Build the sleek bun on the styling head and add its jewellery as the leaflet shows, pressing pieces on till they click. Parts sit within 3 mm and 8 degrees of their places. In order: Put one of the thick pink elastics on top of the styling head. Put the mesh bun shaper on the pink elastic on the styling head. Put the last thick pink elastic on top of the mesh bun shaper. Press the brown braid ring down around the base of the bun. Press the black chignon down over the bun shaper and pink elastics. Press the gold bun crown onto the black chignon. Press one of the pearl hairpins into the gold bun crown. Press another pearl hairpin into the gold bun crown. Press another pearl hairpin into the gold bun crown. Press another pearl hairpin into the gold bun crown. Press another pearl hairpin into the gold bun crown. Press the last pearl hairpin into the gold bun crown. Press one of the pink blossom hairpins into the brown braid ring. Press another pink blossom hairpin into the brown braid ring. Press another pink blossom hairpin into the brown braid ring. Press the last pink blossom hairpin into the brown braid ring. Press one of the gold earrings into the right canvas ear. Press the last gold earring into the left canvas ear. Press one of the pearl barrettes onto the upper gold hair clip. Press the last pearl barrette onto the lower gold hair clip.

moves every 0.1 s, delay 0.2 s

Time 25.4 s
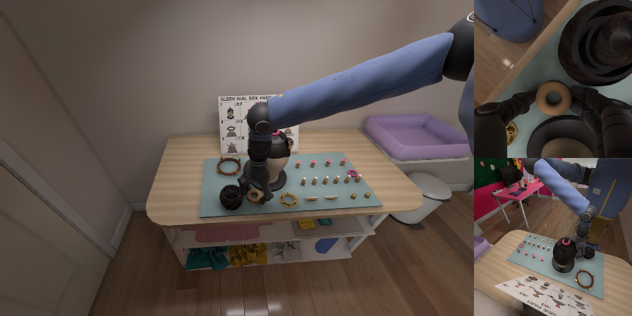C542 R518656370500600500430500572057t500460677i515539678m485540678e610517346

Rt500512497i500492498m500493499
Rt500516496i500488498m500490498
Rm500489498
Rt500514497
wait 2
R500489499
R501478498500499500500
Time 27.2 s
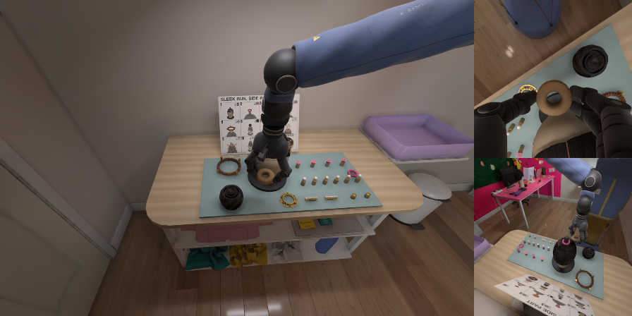C542 R526618365500600501414499551054t500462676i515538678m485540678e621490329

R494449520499485499500e489473487
R495450525500484499500e486475488
R498455530500485499500e484478491
R501458535500486500500e483480493
R506464538500487500500e484484496
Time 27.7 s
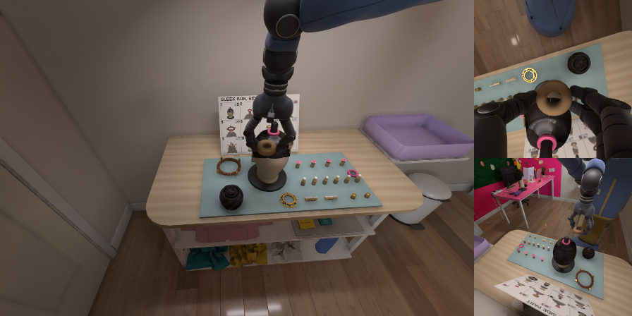C542 R525591374500600500403500525054t500462676i515538678m485540678e617474320

R511472537500488499500e485489498
R514482533501490499500e489494500
R516491529501493500500e494498502
R515501522501494500500
R512509515501495499500
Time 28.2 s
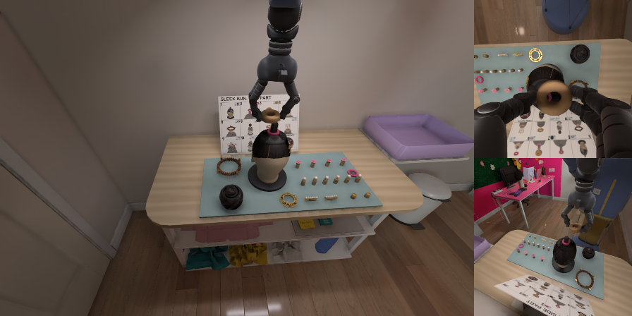C542 R529574392500600499400500502054t500462676i515538678m485540678e609466318

R507516508501497499500
R503517504501498499500
R500510500
R499502499
R498498498500500500500
